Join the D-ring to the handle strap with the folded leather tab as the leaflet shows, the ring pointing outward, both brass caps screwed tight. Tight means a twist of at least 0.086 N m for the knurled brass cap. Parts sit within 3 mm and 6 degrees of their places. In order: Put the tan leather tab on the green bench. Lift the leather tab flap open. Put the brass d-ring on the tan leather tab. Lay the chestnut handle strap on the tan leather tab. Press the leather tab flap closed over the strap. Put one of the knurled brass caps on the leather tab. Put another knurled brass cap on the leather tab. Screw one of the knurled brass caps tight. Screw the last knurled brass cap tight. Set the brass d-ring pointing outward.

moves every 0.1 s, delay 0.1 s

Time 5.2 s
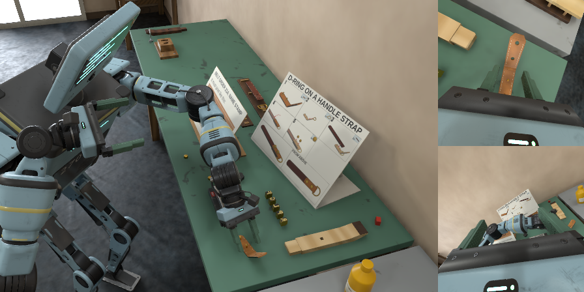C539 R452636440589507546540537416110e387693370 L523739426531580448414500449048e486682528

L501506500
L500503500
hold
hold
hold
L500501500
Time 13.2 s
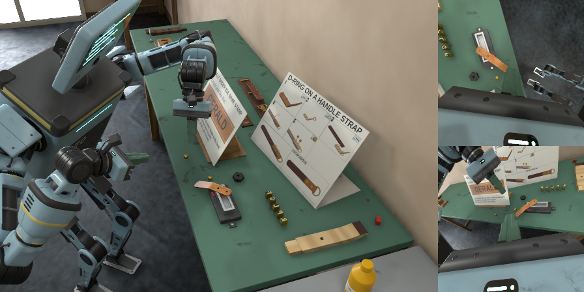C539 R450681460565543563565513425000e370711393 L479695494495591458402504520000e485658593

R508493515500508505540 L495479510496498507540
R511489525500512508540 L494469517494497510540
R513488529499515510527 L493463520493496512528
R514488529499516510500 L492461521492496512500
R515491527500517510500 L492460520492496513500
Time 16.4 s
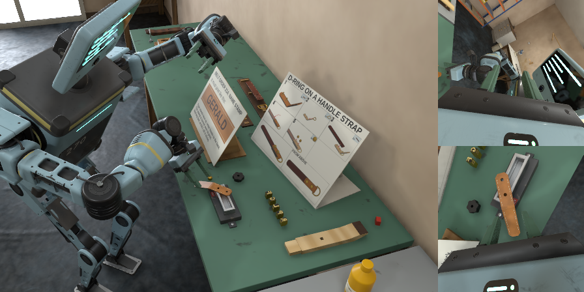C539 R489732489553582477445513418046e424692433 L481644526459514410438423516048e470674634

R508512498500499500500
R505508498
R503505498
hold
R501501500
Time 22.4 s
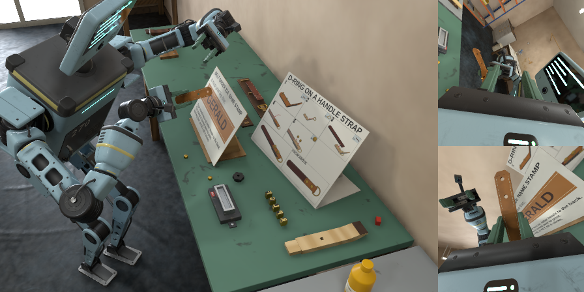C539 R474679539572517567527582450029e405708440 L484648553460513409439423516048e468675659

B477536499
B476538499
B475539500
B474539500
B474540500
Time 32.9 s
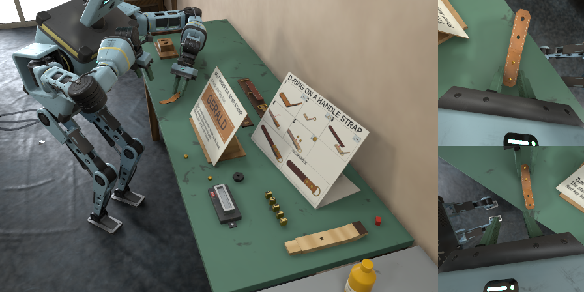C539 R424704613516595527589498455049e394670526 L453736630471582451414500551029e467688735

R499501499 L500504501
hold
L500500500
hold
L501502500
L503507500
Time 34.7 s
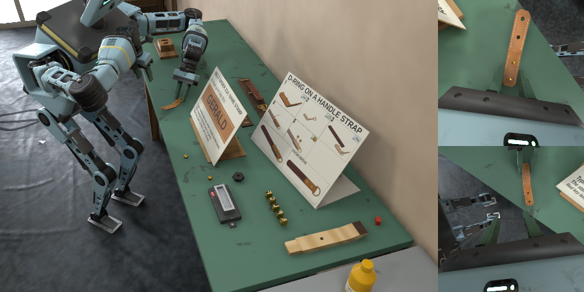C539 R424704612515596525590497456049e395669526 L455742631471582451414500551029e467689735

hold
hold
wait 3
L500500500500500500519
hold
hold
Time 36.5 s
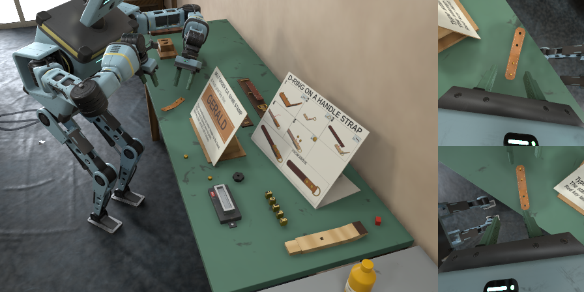C539 R429710611516595527589498454049e395675525 L459726633473582450412500548056e465684737

R511512499502501500500 L550503490499484500500
R511512499 L552502489499483500500
R511511498501501499500 L553498489499483500500
R511511499502502499500 L553495490499484500500
R511512499 L553494490499484499500e507496483
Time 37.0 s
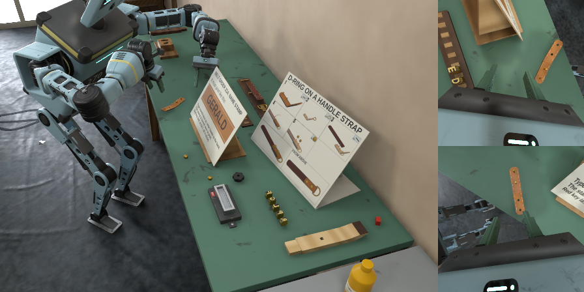C539 R435717611517594529588499452049e395680526 L485725629487581443402500521056e468683733

R511511498501501500500 L553495490499485499500e507495482
R511511498502501499500 L554497489498485499500e508497478
R510511498502502499500 L553499489499486500500
R508511498 L551498488499487500500
R506511500 L551498487499489499500
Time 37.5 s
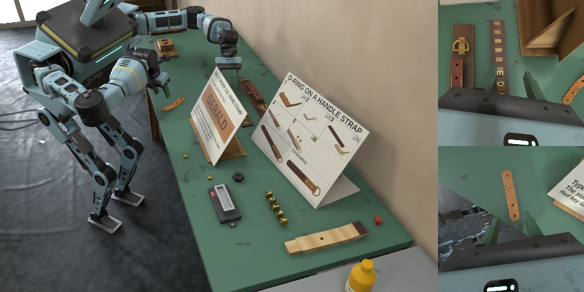C539 R441722610519593531586500450049e395684525 L514723624503580440400500494056e472682723

R504510502 L551496486499490499500
R502510502 L549495485499491499500
R501510502 L545499484500492499500
R501509502 L538506485500494499500
R502509502 L523516488500496500500
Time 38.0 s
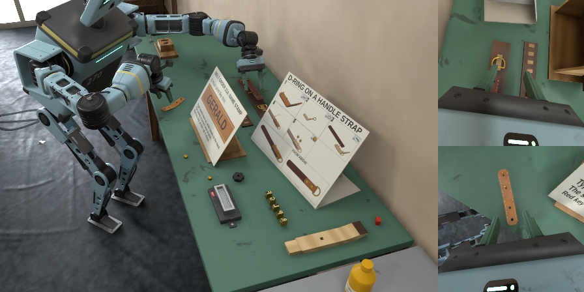C539 R443728611519593532586500449049e396687526 L540721617514579440403500477056e476682702

R502508502 L511522492
R501506502 L504520496500499499500
R500503501 L501513498
L500506498
L500502499
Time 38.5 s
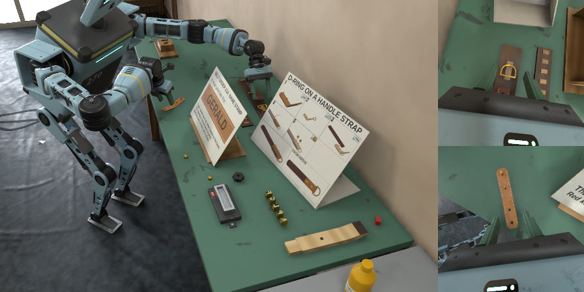C539 R444732612519593532586500449049e396689527 L547730613517579441404500473056e475686691

hold
hold
hold
R500502500501500500500
R500508502503500498500
R499514503506500497500
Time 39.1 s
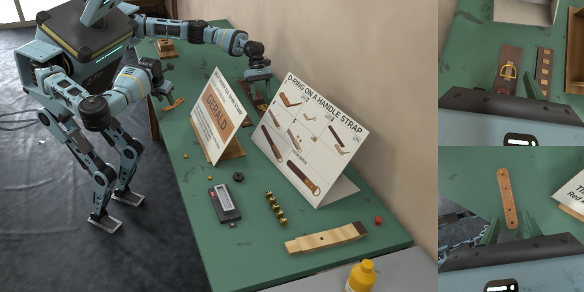C539 R444732612519593533586500449049e396690527 L547730613517579441404500473056e475687691

R499516502505501497500
R500515501503501498500
R500511501
R500506501
R500503500
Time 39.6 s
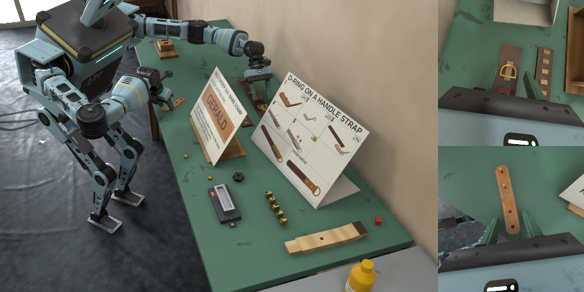C539 R444739613523590538586500449049e393696525 L547730613517579441404500473056e475687691

hold
hold
R500499500500500500460
R500499500500500500460
R500500500500500500460
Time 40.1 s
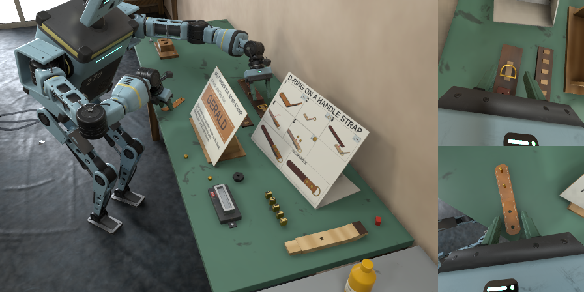C539 R444740613523590538586500449035e393697525 L547730613517579441404500473056e475687691

R500500500500500500470
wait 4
R500500501
hold
hold
hold
R500499500496499502500
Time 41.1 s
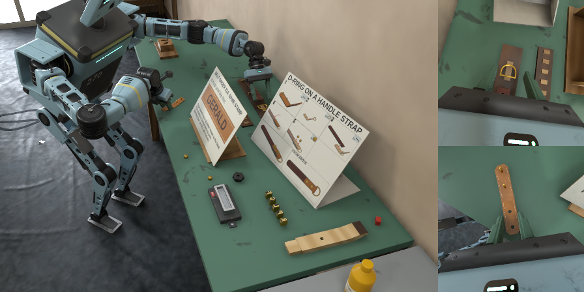C539 R444740613523590538586500449029e393697525 L547730613517579441404500473056e475687691

R501497500492499505500
R502495502489500507500 L500500500
R502494503487500508500e525477523
R501494503485500509500
R502493503485500510500
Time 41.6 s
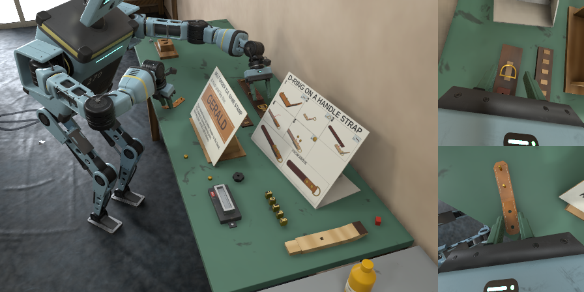C539 R444738614514596524586500449029e401690532 L547730613517579441404500473056e475687691

R502494503485500510500
R502494504485500509500
R502495504486500508500
R502495504487500508500
R502496503490500506500
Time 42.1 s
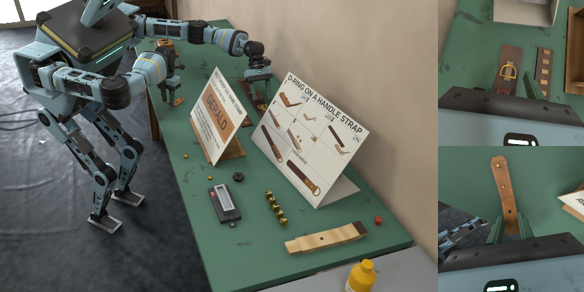C539 R445735616496600494586500449029e413680552 L547730613517579441404500473056e475687691

R501498502493500504500
hold
hold
hold
L501508498
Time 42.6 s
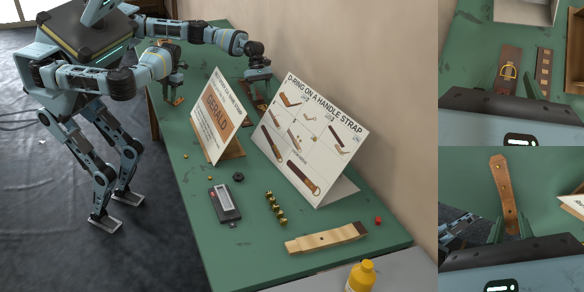C539 R445734616491599485586500449029e415678556 L547730613517579441404500473056e475687691

L503516497
L503518497
L502515498499500500500
L500511499
L501506500
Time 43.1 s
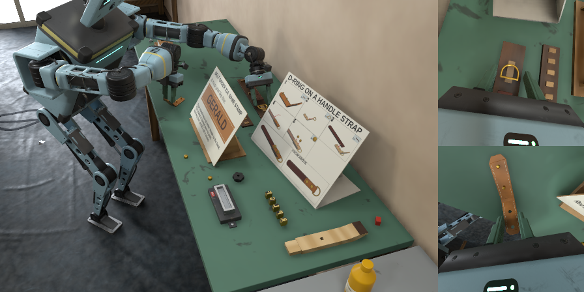C539 R446734616491599485586500449029e415678556 L548737611516579441404500473056e475690687

L501502500
hold
hold
L499500500500500500460
L500500500500500500460
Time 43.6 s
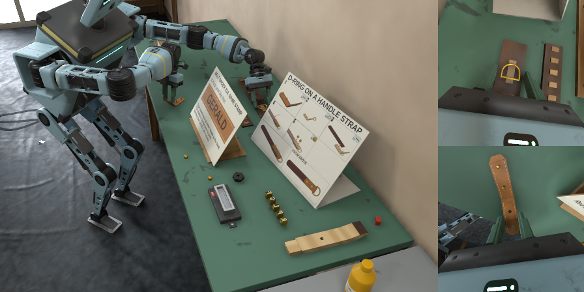C539 R445734617491599485586500449029e415678556 L548738611517578440404500473056e475691687

L500500500500500500460
L500500500500500500490
L500500500500500500490
L500500500500500500490
L500500500
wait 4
R500500500500500500519
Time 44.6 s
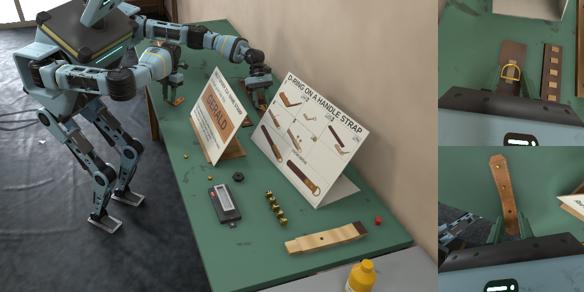C539 R445734616491599485586500449029e415678556 L548738611517578440404500473041e475691687

hold
hold
hold
R500497500 L500496500
R500493499 L500488500
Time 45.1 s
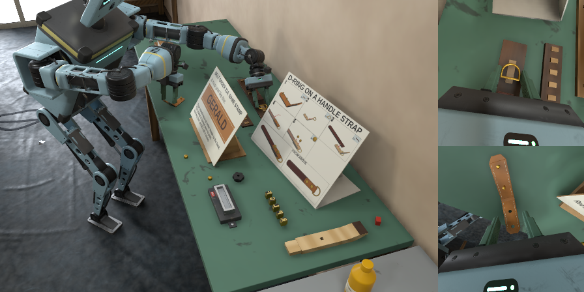C539 R446734616491599485586500449048e415678556 L548738611517578440404500473041e475691687

R499489498 L499478501
R498485497 L496471502501501500500
R498484496e497486496 L487472504501502500500
R497484495501500499500e495480493 L475478508502504500500
R495487494503500498460e492482488 L465485513502505500500e503487542
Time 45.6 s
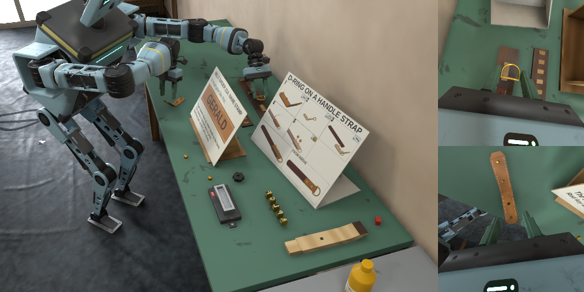C539 R445727615492599486586500449048e414674554 L544726612516579441403501475041e476685692

R492491489505500497460 L457491515503507500500
R490496485507500496460 L451493517503507500500
R489502483508500495470 L449495517504507501500
R490505484509500495500 L450495517504508501500
R491506485509500495500 L449496518504508500500
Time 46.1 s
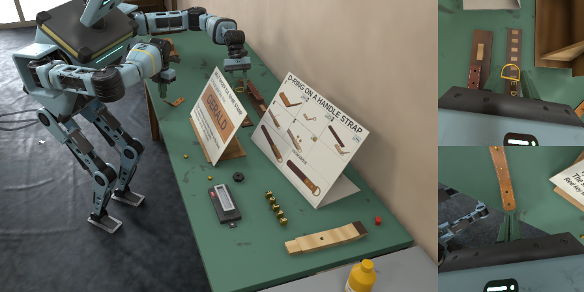C539 R440725608499600497586499449000e407671542 L520721621510583444401503486041e474680715

R491507485508500495500 L448496517503507500500
R490507485508500495500 L448495515503508500500e492494524
R490507485509500495500 L448496511504509500500e493491518
R491507485509500495500 L447497504505510500500
R491506485508500495500 L447496497505510500500
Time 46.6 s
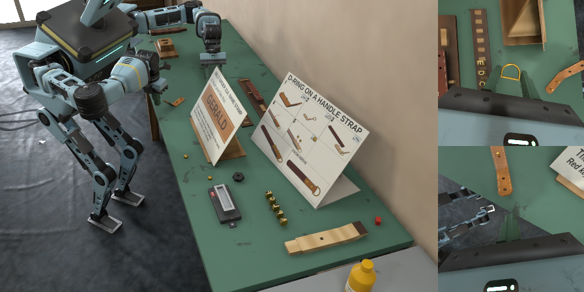C539 R435728600508599514586500449000e395677526 L492719628503586449400504501041e469677729

R491506486508500495500 L448497491506511500500
R492505486508500495500 L449497485506513500500
R492505486509499495500 L450497481507513500500
R492505487509499495500 L451497479507513500500e509487463
R492505487508500495500 L452497476507514499500e508486458
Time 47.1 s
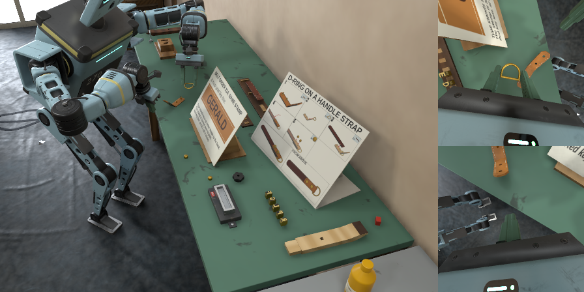C539 R431731592517594531586500450000e376686512 L462718619492592461403503526041e473672718

R493505487508500494500 L455497474507515499500e506488453
R493505487509500494500 L456498473507515500500e503489449
R492505487509500495500 L461501475506513500500e500492452
R492503488508500495500 L472508481504510499500e499498464
R494503490506500496500 L484515489502506499500
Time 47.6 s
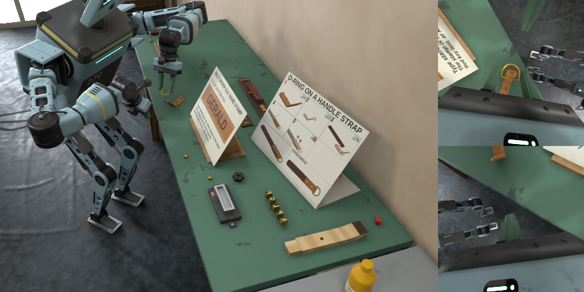C539 R427733585526586544586500450000e362691506 L442717607486596474412500547041e475667697

R496503493505500497500 L493516495501503500500
R498501496503500498500 L498511499
R498501498 L500506500
hold
R500500500
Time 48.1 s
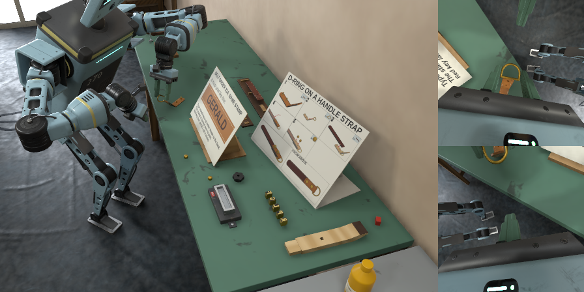C539 R426734582529582549586500450000e353693503 L440723605485596476414500551041e475670691

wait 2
L501505503
L502509505501501500500
L503512507
L503513508
L504513508
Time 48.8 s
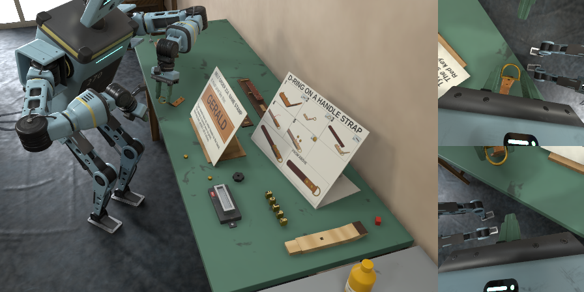C539 R426734582529582549586500450000e353693503 L440727607485596477414499552041e475671692

L505513508
L506513509498501502500
L507514511495500503500
R500500500 L507514512493500504500
L507515512491500506500
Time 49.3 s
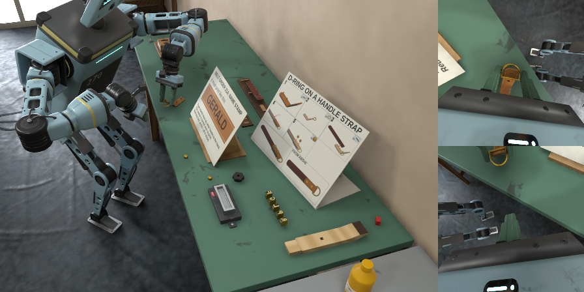C539 R426734582529582549586500450000e353693503 L443735612482594472414499552041e476677700

L508514511488500508500e496519539
L507512511486500509500
L506510511487500508500
L506508509489500506500
L504505506493500504500
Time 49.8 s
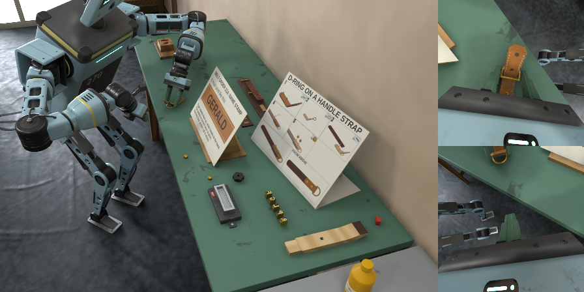C539 R426734582529582549586500450000e353692503 L447741619469582451415500552041e472689722

L503503504496500503500
hold
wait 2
L500501500
L500503500
L500504500
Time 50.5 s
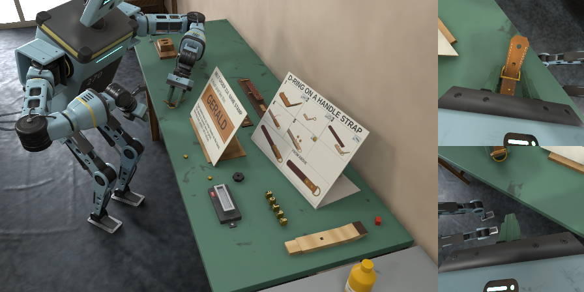C539 R425734582529582549586500450000e353692503 L448742620467579448415499552041e471691725

L500500500
hold
hold
hold
hold
hold
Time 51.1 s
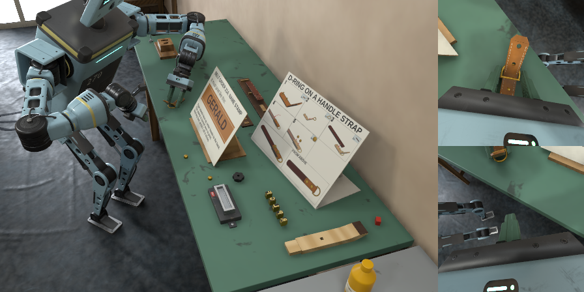C539 R425734582529582549586500450000e353692503 L448742620467579448415499552041e471691725

L500500500500500500511
hold
hold
hold
R500499501 L500497500
R501497504 L500490501
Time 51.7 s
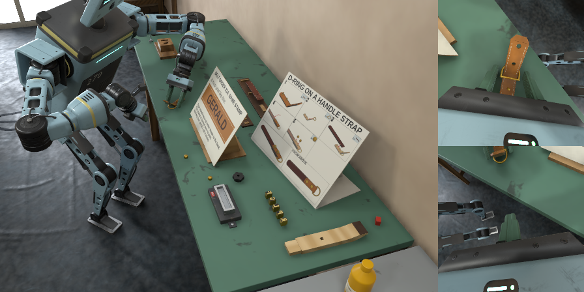C539 R425734583529582549586500450000e353692503 L448742620467579448415499552052e471691725

R502495507 L501481502
R503493510500501500500 L502473504
R503492512 L506470505500499500496
R503492512501501500500 L514469507500497500500
R504493512501501500500 L525474509500495500500
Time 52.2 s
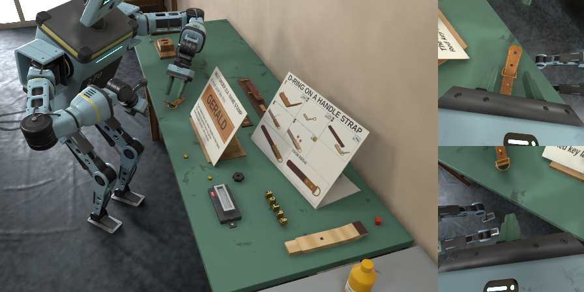C539 R427731587529582549586500449000e357692504 L450730622468579448414500551048e470686727

R506497511 L537485511500492500500
R508500512 L546493513500490500500e494495514
R509502512 L551498514500488500500e494496513
R509503512 L551499515500488500500e494498513
R509504511 L551499515500487500500
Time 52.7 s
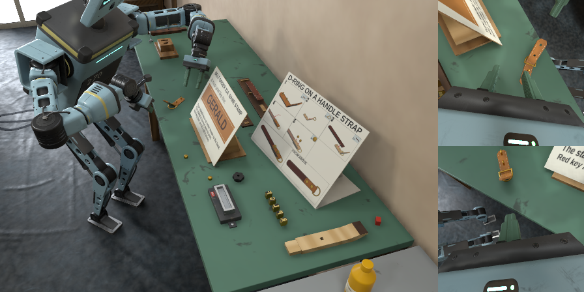C539 R431730594530582549586500448000e366692507 L475723629479579442406500534048e466683736

R509505510 L551499515501487500500
R509506510 L552499514501487500500
R508507510 L552500514500487499500
R508507509 L552502514500487499500
R507507509 L552502514500487499500
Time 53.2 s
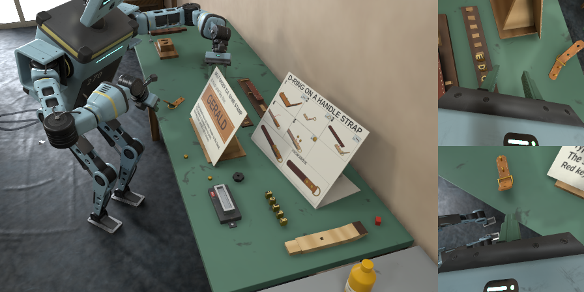C539 R435733599530582549585500448000e372694510 L499723637492579440401499513048e466683737

R507507508 L551502514501487500500e504497492
R507506507 L551500515501487500500
R506505507 L551496516500487499500
R504505507 L549496516500488499500
R504505507e507500504 L546499514500489499500
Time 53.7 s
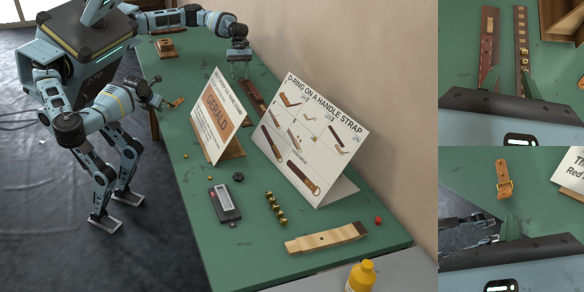C539 R438737604530582549585500448000e377697514 L529723646507580440401499487048e468683732

R504505507 L537506510500490499500
R504504506 L521517503
R503504505 L509522498501497500500
R503503504 L503518497
R502502502 L501511497500500499500
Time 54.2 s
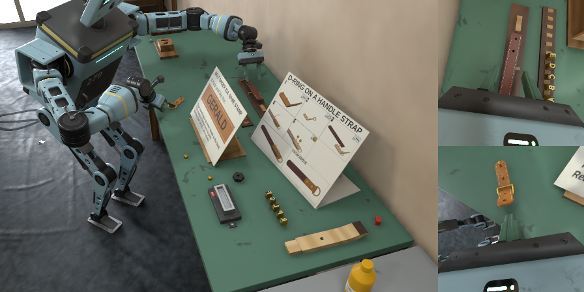C539 R440739607530582549586500448000e381698516 L540730648513580441403499478048e471685726

hold
R500500500 L500501500
L500500500
hold
L500503499
L500508498
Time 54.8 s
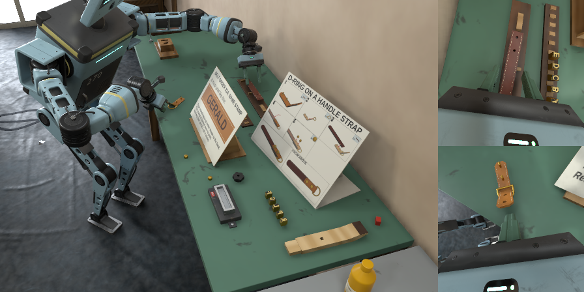C539 R440739607530582549585500448000e381698516 L540731648514580441402500478048e471686726

L501513497
L501514498
L500512498500500501500
L500508499
L500505499
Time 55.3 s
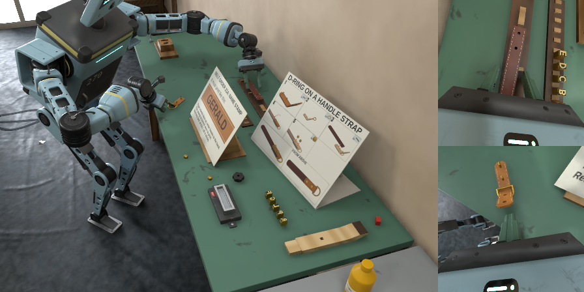C539 R440739607530582549585500448000e381698516 L541737647513580441402500478048e471689725

hold
hold
L500500501500500500460
L500500501500500500460
L500500500500500500460
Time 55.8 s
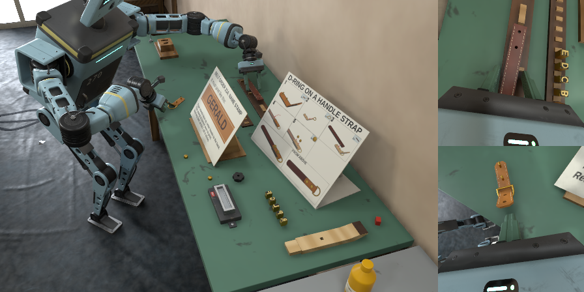C539 R440739607530582549585500448000e381698516 L541738647513580441402499478040e471689724

hold
hold
hold
L500492500
L499482500
L497473500500501500500
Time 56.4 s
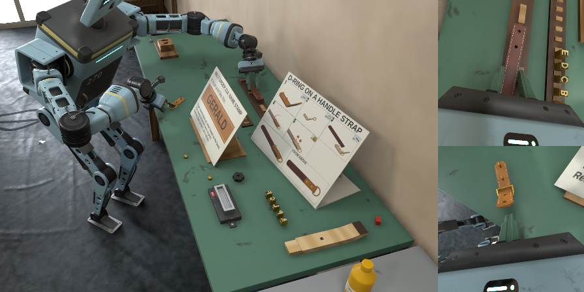C539 R440739607530582549585500448000e381698516 L541737647513580441402499478029e471689724

L491470501500503500500
L477474503501508500500e495487515
L462481505502513500500e491490523
L452489507502516500500e490493525
L448494507502517500500
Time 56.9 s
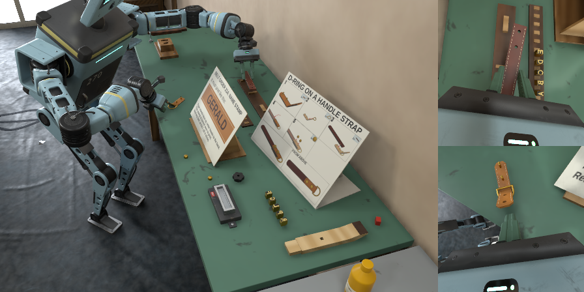C539 R440739607530582549585500448000e381698516 L528723648505581442400501491029e468682734

L445496507502518500500
L444497507502518501500
L445497507502518501500
L446498506502517500500
L446498505502516500500
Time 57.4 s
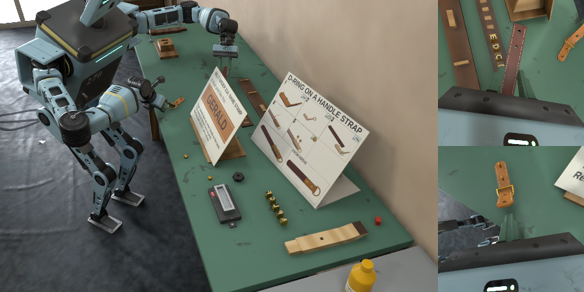C539 R440739607530582549585500448000e381698516 L500721651488583446403501523029e461682745

L445498505502516501500e492496512
L445499504502516501500
L445501504502515500500
L447506504501511500500
L450512504500506501500
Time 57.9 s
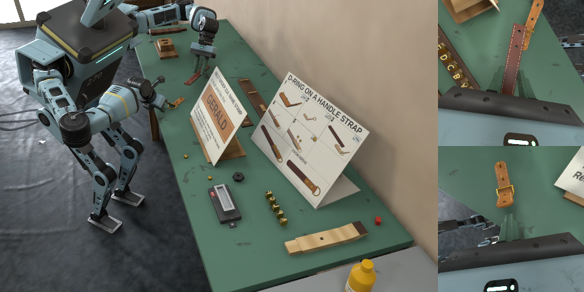C539 R440739607530582549585500448000e381698516 L473721653476585454412500547029e457681750

L454516508
L460518510499501500500
L479519502
L498519491e506502494
L506516488
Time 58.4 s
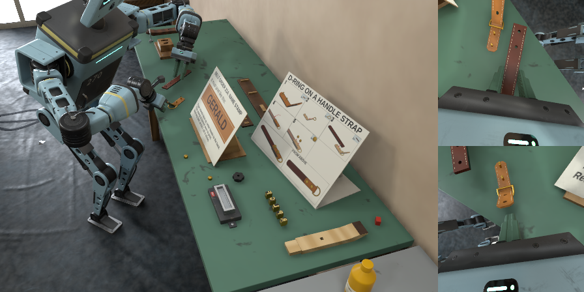C539 R440739607530582549585500448000e381698516 L452730655473585454415500552029e453684755

L506510491
L503505496
hold
hold
hold
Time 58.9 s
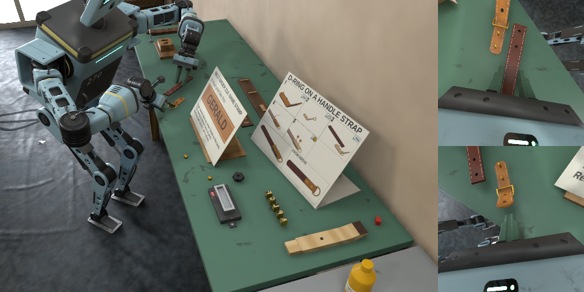C539 R440739607530582549585500448000e381698516 L454734652473585454415500552029e455684753

L504500498
L508501495
L511503492
L513503491
L515503490501499500500
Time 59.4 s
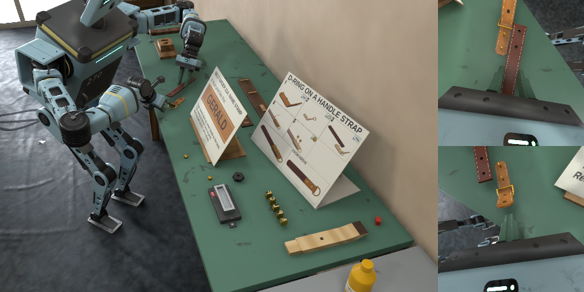C539 R440739607530582549585500448000e381698516 L458735649472585455415500552029e457685750

L514503491
L511504493
L508504495
L504504497
L501503499
